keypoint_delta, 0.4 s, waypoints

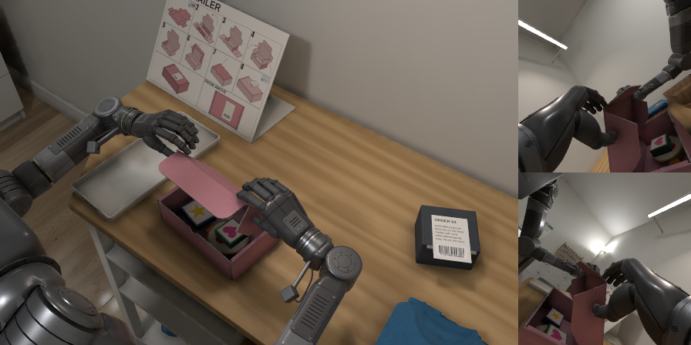R -25 873 704, -59 47 66, -38 -88 28, 52, tips 15 14 124, 21 81 125, 4 80 125, -12 81 121, -28 83 109. L -173 872 854, 78 45 -44, -34 89 31, 51, tips 15 -14 124, 21 -80 125, 4 -81 125, -12 -81 122, -28 -83 109. Base. Camera 1047, -1 74 68, 100 1 0

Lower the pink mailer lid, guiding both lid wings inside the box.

R475529474522488528508501507t501499500i500498501m500500500r500499500l500500500 L475534473524488529507483505t502501500i500500500m500500500r500500500l500500500 B500500500
